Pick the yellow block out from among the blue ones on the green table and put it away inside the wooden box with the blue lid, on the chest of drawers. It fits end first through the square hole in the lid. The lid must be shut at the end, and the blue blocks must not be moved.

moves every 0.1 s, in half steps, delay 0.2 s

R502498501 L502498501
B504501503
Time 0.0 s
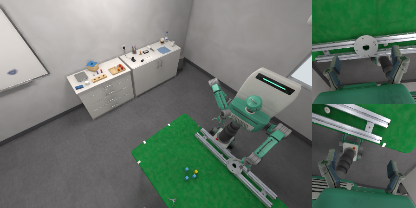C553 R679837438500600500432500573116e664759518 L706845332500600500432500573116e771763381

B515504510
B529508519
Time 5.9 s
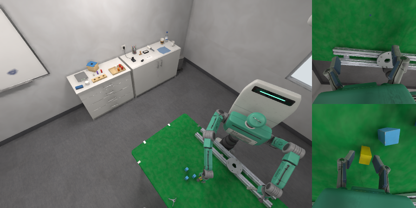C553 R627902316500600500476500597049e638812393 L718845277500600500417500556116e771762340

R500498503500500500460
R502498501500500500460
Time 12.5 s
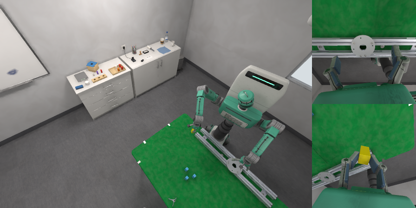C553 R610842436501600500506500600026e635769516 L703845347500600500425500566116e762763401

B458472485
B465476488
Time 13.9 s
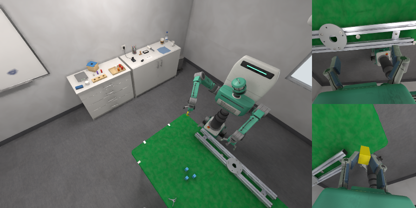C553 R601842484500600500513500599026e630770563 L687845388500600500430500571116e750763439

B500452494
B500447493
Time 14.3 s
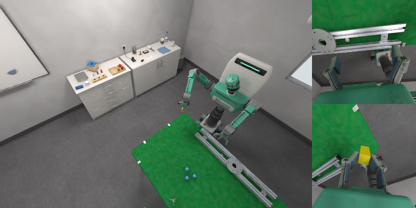C553 R586842501500600500515500599026e617770579 L670845403500600500431500572116e734763453

B500436492
B500432491
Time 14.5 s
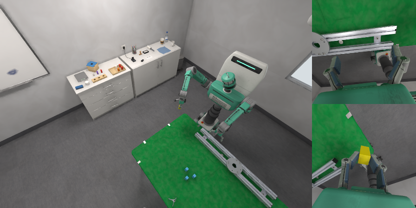C553 R577842512500600500516500599026e608770590 L660845413500600500432500573116e724763463

B499429491
B499427491
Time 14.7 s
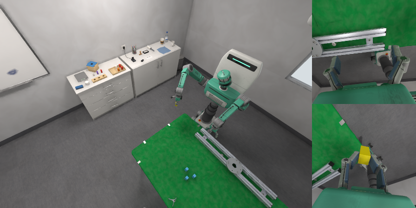C553 R566842524500600500517500598026e599770602 L648845425500600500433500574116e713763473

B500426490
B500426490
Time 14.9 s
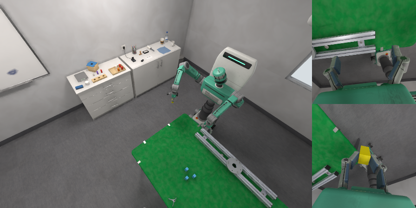C553 R556842538501600500519500598026e589770615 L636845437500600500434500575116e702763485

B499424490
B499424490
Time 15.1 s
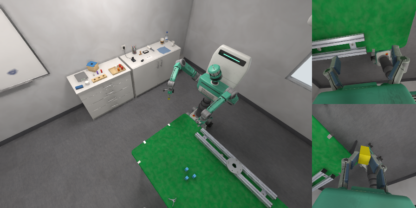C553 R544842552501600500520500598026e579769628 L623845450500600500435500576116e690763497

B499424490
B500425490
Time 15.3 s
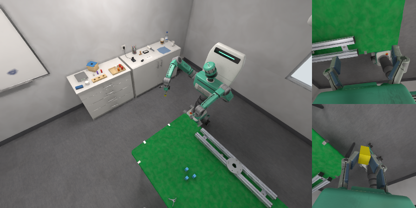C553 R536842563501600500521500598026e570769642 L614845460500600500436500577116e678763509

B500426490
B500428490
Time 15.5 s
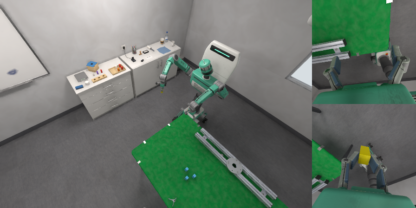C553 R523842582501600500523500597026e560769657 L599845478500600500437500578116e667763522

B499429491
B499433492
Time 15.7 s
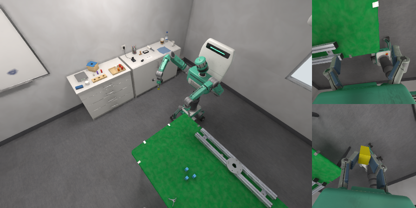C553 R515842593501600500524500597026e551769670 L590845487500600500438500579116e655763534

B499435492
B500438492
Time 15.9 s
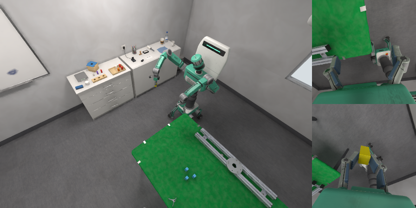C553 R505842607501600500525500597026e543769683 L579845500500600500439500579116e646763546

B500442492
B500446493
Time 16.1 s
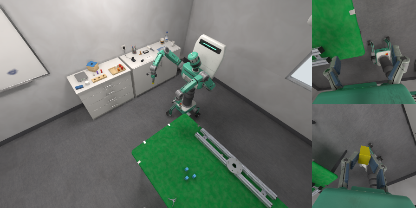C553 R497842619501600500527500596026e535769695 L569845512500600500440500580116e637763556

B500451493
B500455494
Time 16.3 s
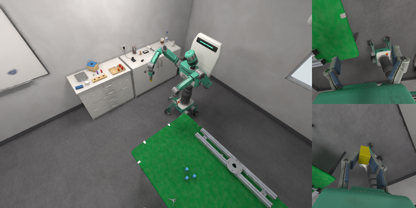C553 R489842631501600500528500596026e529769706 L560845523500600500441500581116e629763566

B500461495
B500466495
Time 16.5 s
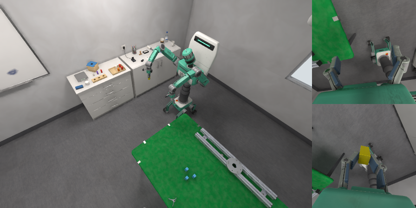C553 R482842643501600500529500596026e524769714 L551845534500600500442500581116e622763574

B500471496
B500476497
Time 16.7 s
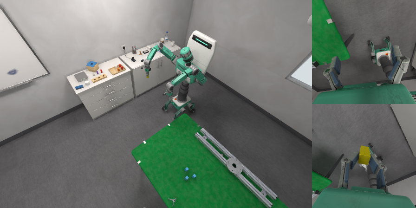C553 R478842648501600500529500596026e520769721 L547845539500600500442500582116e617762580

B500482498
B500487498
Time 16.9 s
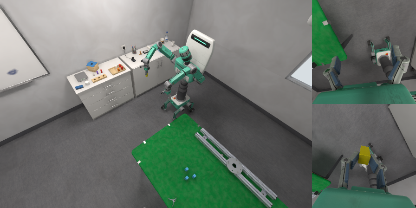C553 R474842655501600500530500595026e517769726 L542845545500600500443500582116e614762584

hold
hold
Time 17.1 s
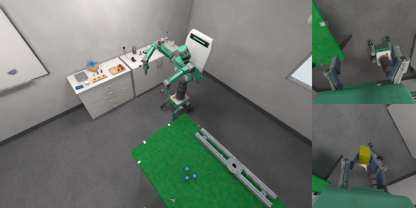C553 R473842657501600500530500595026e516769729 L541845548500600500443500582116e612762586

hold
hold
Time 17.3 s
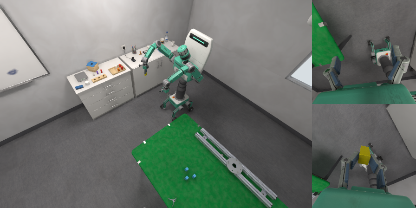C553 R472842658501600500530500595026e515769729 L540845549500600500443500582116e612762587

hold
hold
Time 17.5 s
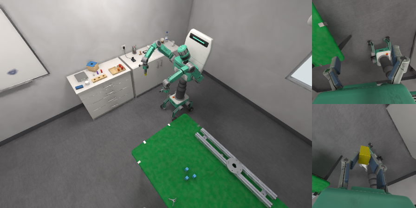C553 R473842657501600500530500595026e515769729 L540845548500600500443500582116e612762587

hold
hold
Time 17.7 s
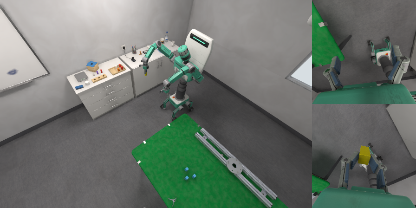C553 R472842657501600500530500595026e515769729 L540845548500600500443500582116e611763587

hold
hold
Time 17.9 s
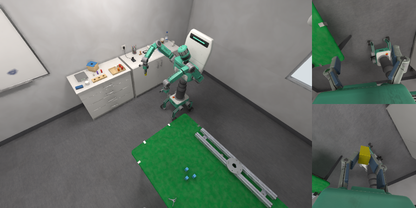C553 R472842658501600500530500595026e515769730 L540845548500600500443500582116e611763587

hold
B503498500
B508495500
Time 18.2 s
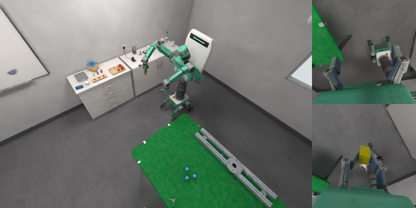C553 R472842658501600500530500595026e515769730 L540845548500600500443500582116e611763587

B514492500
B519489500
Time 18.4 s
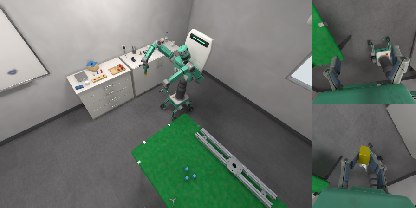C553 R472841658500600500530500595026e513769729 L540845548500600500443500582116e610763587

B524486500
B530483500
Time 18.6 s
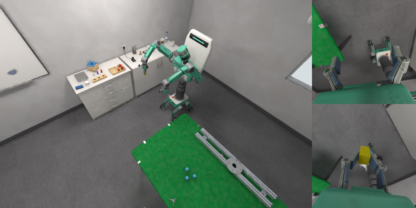C553 R468841657500600500530500595026e509770729 L536845547500600500443500582116e605763587

B535481500
B539478499
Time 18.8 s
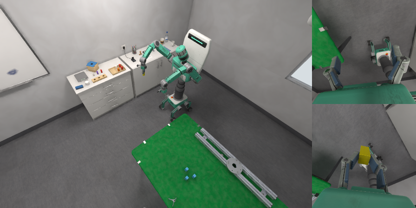C553 R460841656500600500530500595026e502770728 L528845547500600500443500582116e598763586

B543475499
B548473500
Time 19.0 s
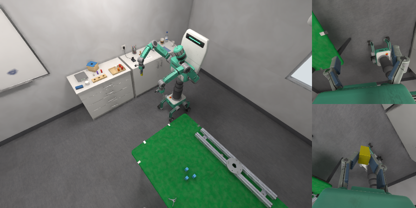C553 R453842656500600500530500595026e493770728 L521845546500600500443500582116e589763585

B552471500
B554469499
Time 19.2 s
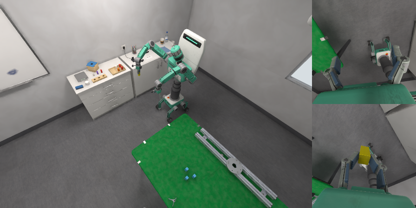C553 R442841655500600500530500595026e482769727 L510845545500600500443500582116e577763584

B557467499
B560466500
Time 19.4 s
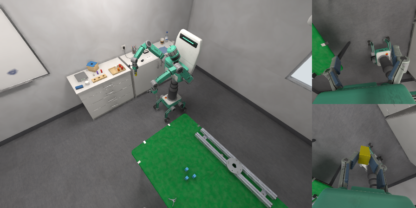C553 R426842654501600500530500595026e469770726 L493845544500600500443500582116e564763583

B562465500
B564464500
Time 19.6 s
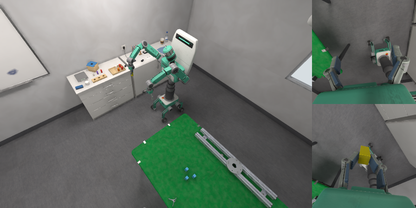C553 R415842653501600500531500595026e454770725 L483845543500600500443500582116e550763582

B564464499
B566463499
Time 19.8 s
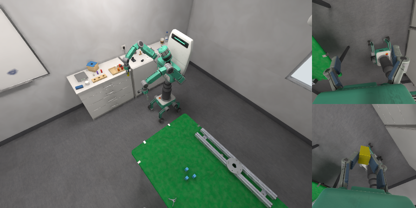C553 R396842651501600500531500595026e439770723 L463845542500600500443500582116e534763581

B566462500
B566462500
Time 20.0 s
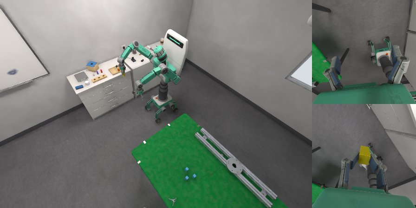C553 R384842651501600500531500595026e423769722 L451845541500600500444500583116e518763579

B565463499
B564464499
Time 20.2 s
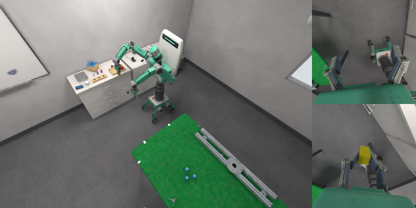C553 R368842649501600500531500595026e407769721 L435845539500600500443500582116e502763578

B562465500
B560466500
